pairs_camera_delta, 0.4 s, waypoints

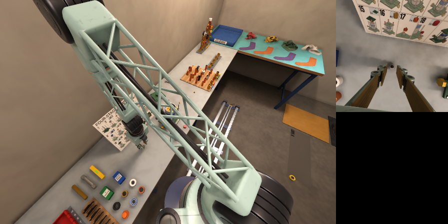R -190 249 933, 0 58 82, 55 -68 49, 36. Base. Head -2 55. Camera 1762, 0 -58 -82

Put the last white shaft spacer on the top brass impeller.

position x=-2 y=+15 z=+23 rotation rx=+0.0 ry=+0.3 rz=-0.2 grip=-1 | base forward=+0 left=+0 turn_left=+0.0
